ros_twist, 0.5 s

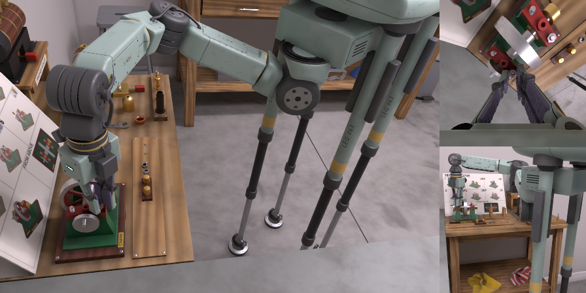R 776 -26 119, 0 0 -100, -98 -22 0, 14. Base. Camera 955 425 666, -56 -51 -65, -73 68 9

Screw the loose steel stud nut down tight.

twist: {linear: {x: -0.005, y: -0.003, z: -0.001}, angular: {x: 0.00, y: 0.00, z: 1.25}}
gripper: {position: 0.029}
cmd_vel: {linear: {x: 0.000, y: 0.000}, angular: {z: 0.000}}
